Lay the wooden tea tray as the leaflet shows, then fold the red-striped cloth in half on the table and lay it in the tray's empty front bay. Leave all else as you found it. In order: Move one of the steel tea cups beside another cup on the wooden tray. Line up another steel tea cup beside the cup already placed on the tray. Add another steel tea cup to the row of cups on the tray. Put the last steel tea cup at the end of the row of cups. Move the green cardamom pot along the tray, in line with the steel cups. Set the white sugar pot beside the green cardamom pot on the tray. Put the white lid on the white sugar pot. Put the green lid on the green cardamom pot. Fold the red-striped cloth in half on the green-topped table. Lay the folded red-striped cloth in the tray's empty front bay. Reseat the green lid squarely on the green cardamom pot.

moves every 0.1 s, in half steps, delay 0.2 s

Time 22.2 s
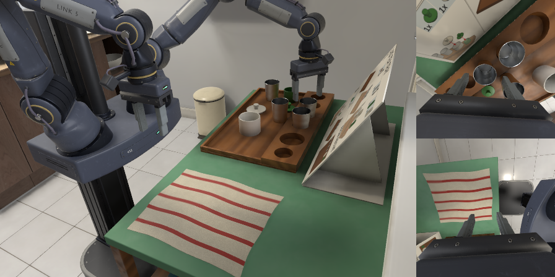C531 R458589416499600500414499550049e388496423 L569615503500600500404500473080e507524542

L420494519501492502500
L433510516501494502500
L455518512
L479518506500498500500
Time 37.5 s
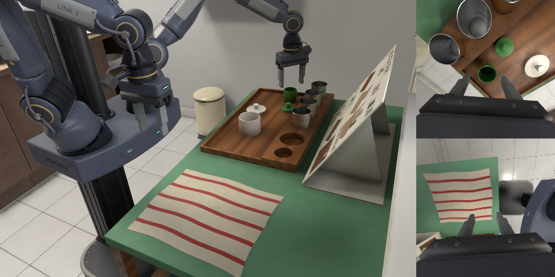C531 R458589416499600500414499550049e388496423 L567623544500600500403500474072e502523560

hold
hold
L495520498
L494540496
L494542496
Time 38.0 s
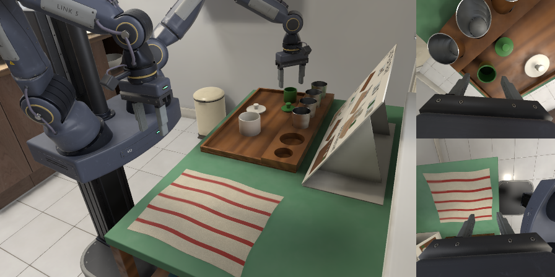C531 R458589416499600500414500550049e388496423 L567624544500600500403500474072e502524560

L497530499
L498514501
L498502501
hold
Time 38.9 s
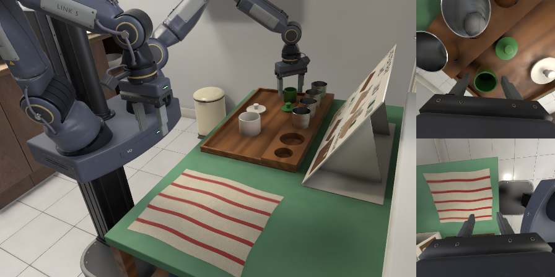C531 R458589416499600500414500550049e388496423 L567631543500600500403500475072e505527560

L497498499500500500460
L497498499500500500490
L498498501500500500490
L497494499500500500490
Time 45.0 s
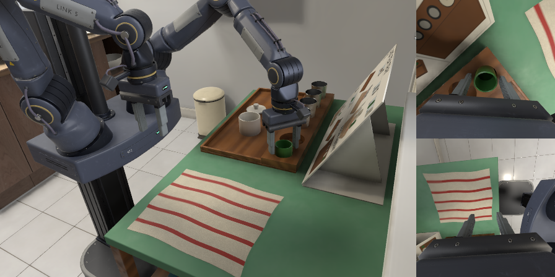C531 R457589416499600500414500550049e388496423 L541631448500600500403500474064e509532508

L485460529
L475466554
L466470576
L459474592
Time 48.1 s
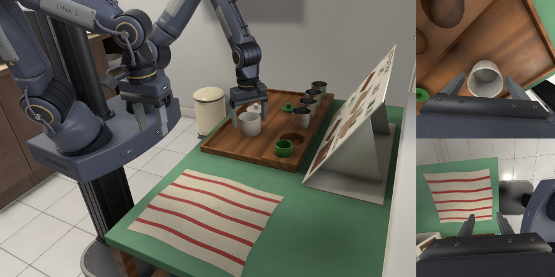C531 R457589416499600500414500550049e388496423 L521631491500600500403500474085e498513537

L498498501500500500490
L501490497500500500490
L505472496500500500490
L517458483
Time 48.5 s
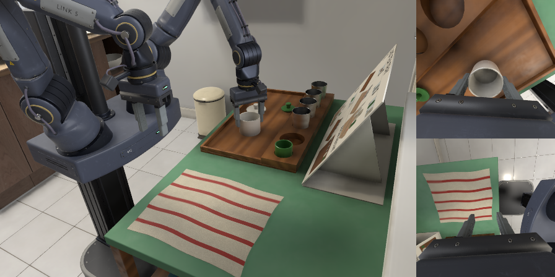C531 R458589416499600500414500550049e388496423 L521631491500600500403500474071e497513537

L538450465
L556450450e516514486
L565456440e527524475
L572466435e535532462
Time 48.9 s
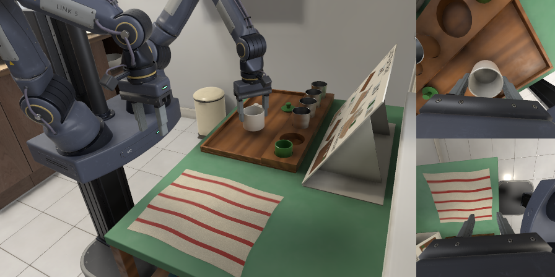C531 R457589416499600500414500550049e388496423 L527622486500600500403500474071e497513537

L574478434e538540452
L567492439e537544450
L556510450e534544453
L540522464e529540464
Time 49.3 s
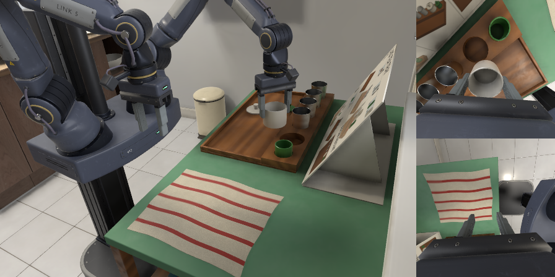C531 R458589416499600500414500550049e388496423 L543616472499600500404499474071e505521527

L521530482
L506524493
hold
hold
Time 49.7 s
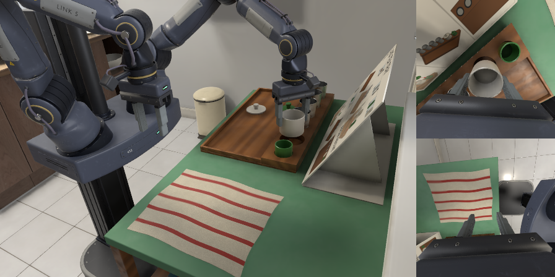C531 R458589416499600500414500550049e388496423 L550621465499600500403499474071e510527522

L499498503
hold
hold
hold
L500508500
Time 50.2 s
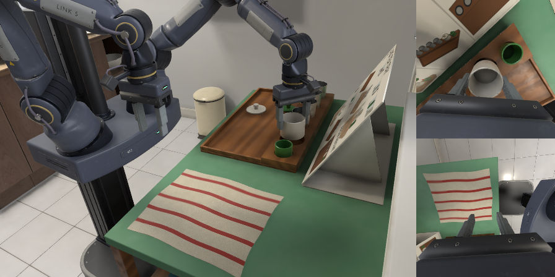C531 R457589416499600500414500550049e388496423 L551622465500600500403500474071e510528522

L500518500501500497500
L498522501
L498520501
L498520501
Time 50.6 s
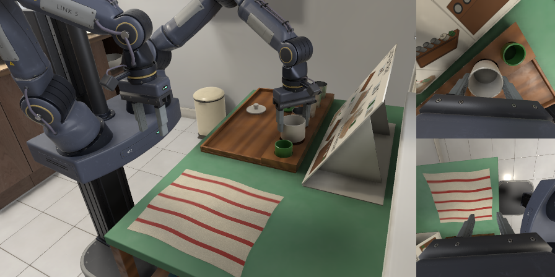C531 R458589416499600500414500550049e388496423 L551625465501600501403501474071e510529521

L498520501
L498518501
L498516501
L498510501
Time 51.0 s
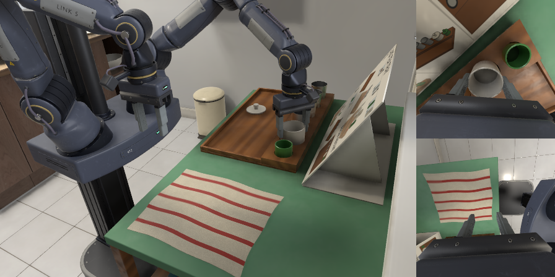C531 R458589416499600500414500550049e388496423 L551630465501600501404501474071e512531520

hold
hold
hold
L498498501500500500515
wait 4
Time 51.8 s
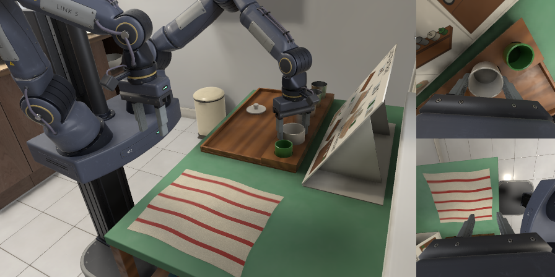C531 R458589416499600500414500550049e388496423 L551631465500600501403500474071e512532520

hold
L499494503
L499472503
L498448501500500500460
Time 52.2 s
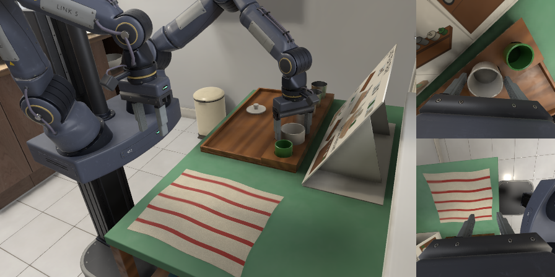C531 R457589416499600500414500550049e388496423 L551631465500600501403500474086e512531520

L496440501500500500460
L495446510500500500460
L489458534
L480472561500500500462
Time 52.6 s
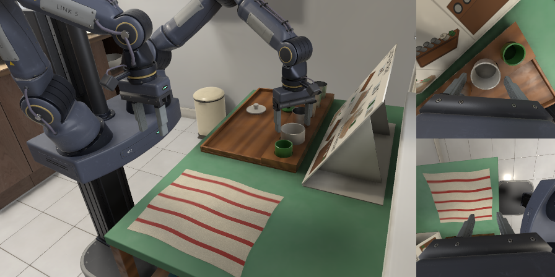C531 R457589416499600500414500550049e388496423 L551621466500600501403501474085e508526522

L473484582
L469492595
L467500602
L467506602
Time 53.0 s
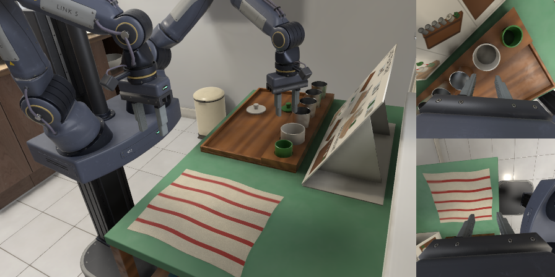C531 R457589416499600500414499550049e388496423 L546616480501600500403501474040e502517535

L468512599
L468514599
L466518600
L466522600498502501500
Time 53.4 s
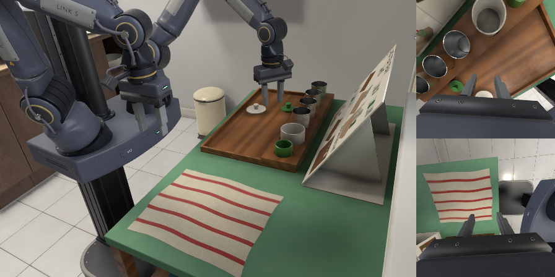C531 R458589416499600500414499550049e388496423 L540618502501600500403501474040e494511547

L471526594
L472530585
L479528559
L489522534
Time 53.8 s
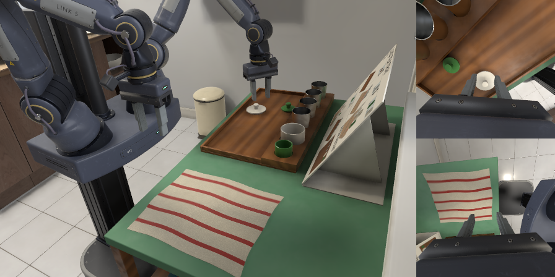C531 R457589416499600500414500550049e388496423 L533623523500600499403500475040e487509555

L495512515
hold
hold
L497498499
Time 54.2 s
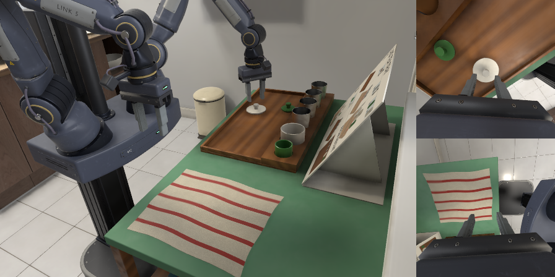C531 R458589416499600500414500550049e388496423 L531627529500600499403500475040e487509556

hold
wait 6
L499516496e518514502
L499532492503500501500e530522500
L500534494e530520495
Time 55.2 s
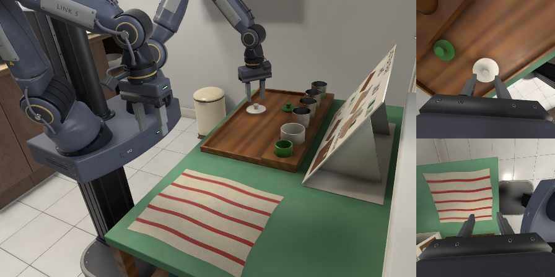C531 R457589416500600500414500550049e388496423 L531629529500600499403500475040e489510556

L499526498
L498514501
hold
hold
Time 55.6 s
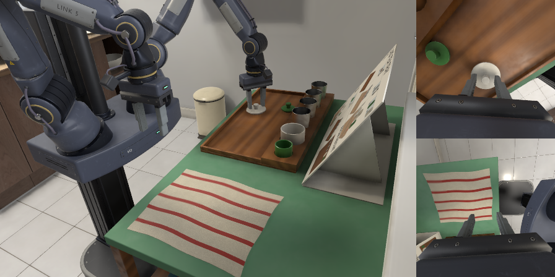C531 R458589416499600500414500550049e388496423 L531635528499600501403500475040e494513556

L498498501499500498460
L498498501
hold
hold
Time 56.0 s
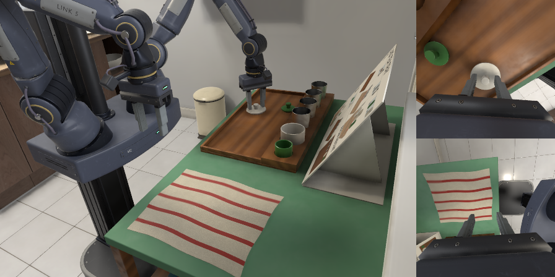C531 R458589416499600500414500550049e388496423 L531635528500600500403500475040e493513556

hold
hold
L497496499
L499480496
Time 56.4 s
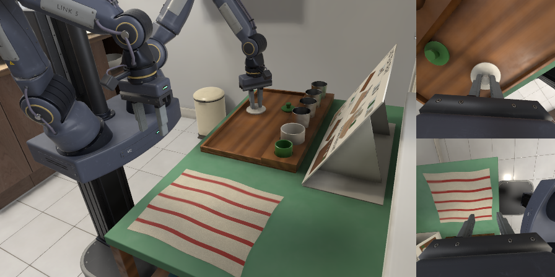C531 R458589416499600500414500550049e388496423 L531635528500600500403500475018e493513556

L502462489
L510450464
L518446438
L523448419
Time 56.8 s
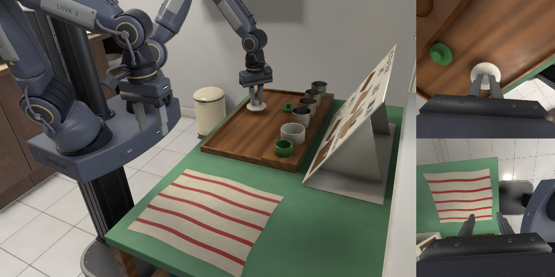C531 R457589416499600500414500550049e388496423 L533627523500600500403500475018e490511555

L526452409
L526460409500498500500
L527462407
L527466405500500500500
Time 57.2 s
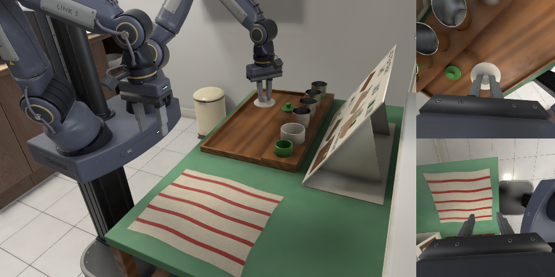C531 R458589416499600500414500550049e388496423 L538618506500600501403500474018e493511548

L529468404
L528472402
L527476405
L529480404
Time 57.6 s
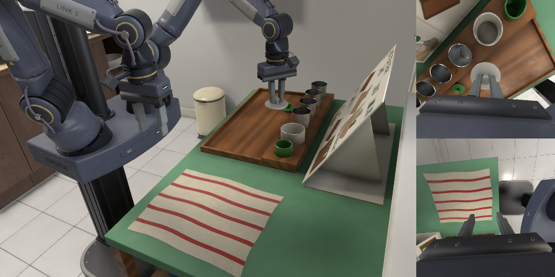C531 R458589416499600500414500550049e388496423 L545611482500600501403500474018e500515537

L525488412
L517500436
L510508464
L505506483
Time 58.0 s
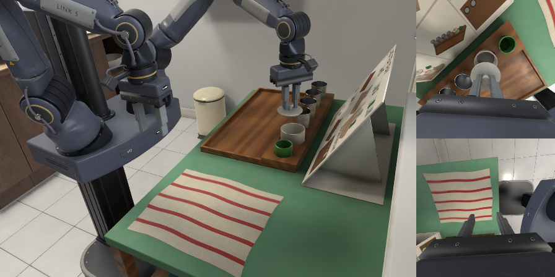C531 R458589415499600500414500550049e388496423 L550609467500600501403500474018e506522524

hold
hold
hold
L499500503
hold
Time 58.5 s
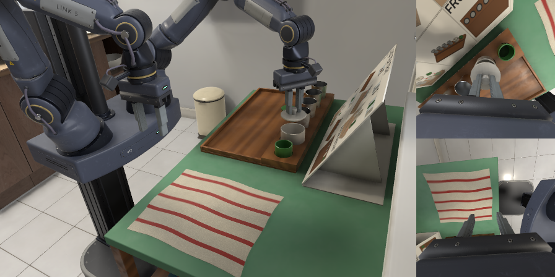C531 R457589416499600500414500550049e388496423 L551610465500600501403500474018e506523522

hold
L498498501
L498500501
L498512501
L498526501
L498532501
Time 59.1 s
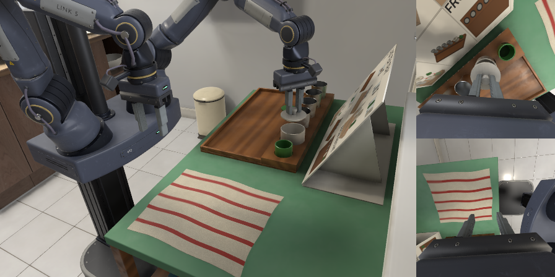C531 R457589416499600500414500550049e388496423 L551612465500600501403500474018e507523522

L501532502498500501500
L499526503
L498520501
L497516499
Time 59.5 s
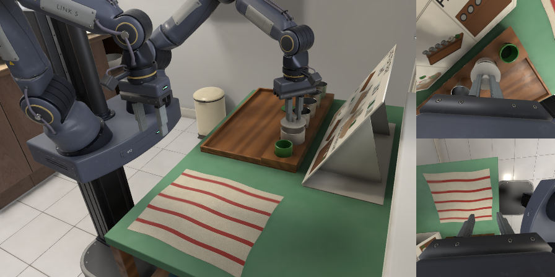C531 R458589416499600500414500550049e388496423 L551618465499600500403500474018e509526522

L498514501
L498508501e505510502
Le505506502
hold
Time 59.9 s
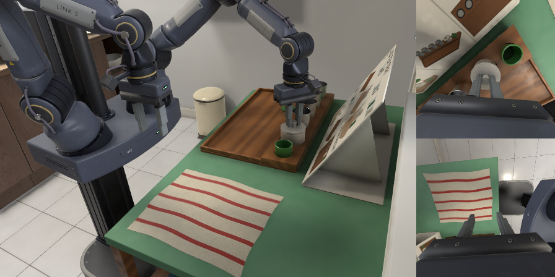C531 R457589416499600500414500550049e388496423 L551622465500600500403500474018e510528521

hold
hold
hold
L498498501500500500514
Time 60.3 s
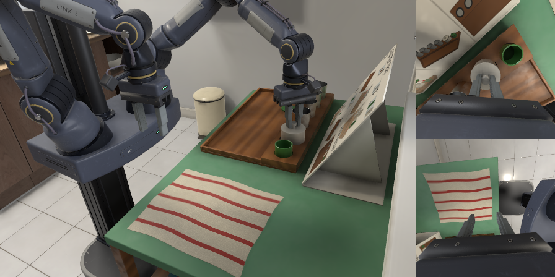C531 R457589416499600500414500550049e388496423 L551622465500600500403500474018e510528521

hold
hold
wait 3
L498488501499500498508
L499470503
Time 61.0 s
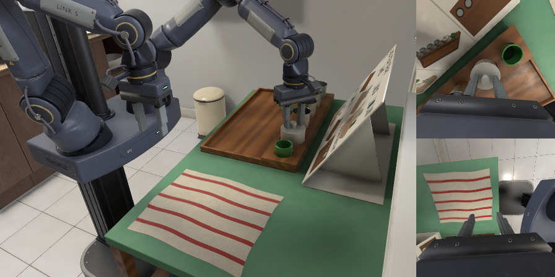C531 R457589416499600500414500550049e388496423 L551622465499600500403500474032e510528521

L500458513
L502458529
L506468556
L510478584
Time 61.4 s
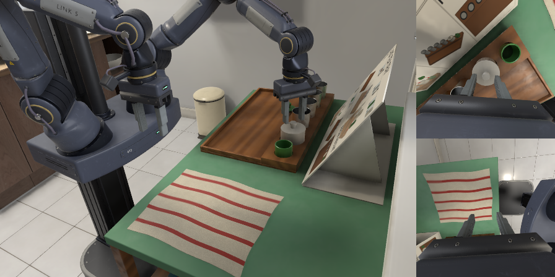C531 R457589416499600500414500550049e388496423 L551616466500600500403500474040e508524525

L513490600
L513498604
L513506606
L513510604
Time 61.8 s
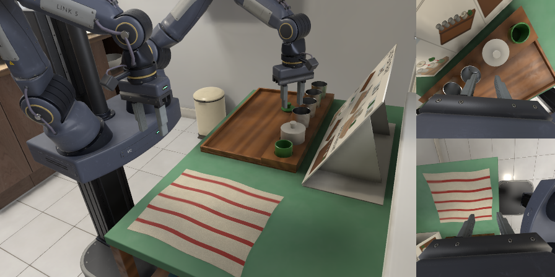C531 R457589416499600500414500550049e388496423 L554612485500600500403500474040e504519537

L514518601
L515524603
L513534598
L508544586e506518538
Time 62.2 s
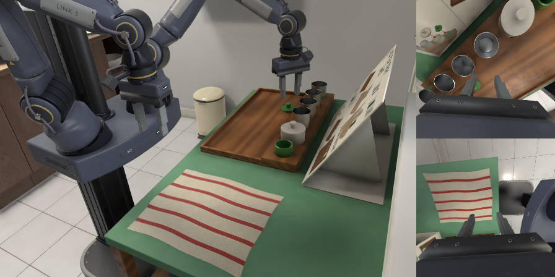C531 R458589416499600500414500550049e388496423 L557615507500600500403500474040e501518548

L507546566e511522530
L504540539e512520515
L501526515
L499512503
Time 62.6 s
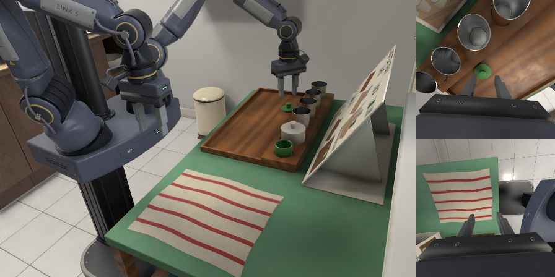C531 R458589416499600500414500550049e388496423 L560625524500600499403500474040e503522554

L498500501
hold
hold
hold
L500514496502498499500
